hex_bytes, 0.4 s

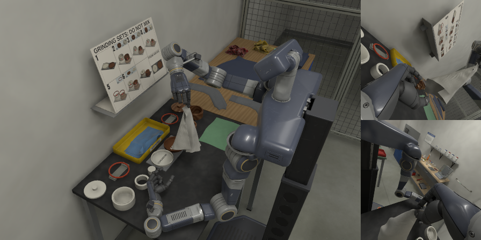R 36 740 1019, 18 97 -19, 16 -22 -96, 0, tips 15 31 124, 18 46 124, 7 44 67, -10 42 60, -21 41 54. L -56 1011 878, 64 -20 74, 76 3 -65, 32, tips 15 -15 124, 15 -79 125, 6 -44 75, -10 -40 66, -21 -39 60. Base. Camera 1170, 0 63 78, 100 -1 0

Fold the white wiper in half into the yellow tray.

83481872381582C752FFD80080080080080080080080080080080080080080080082379E975799A1779FAA6800800800800800800800800800800800800800800800800800800
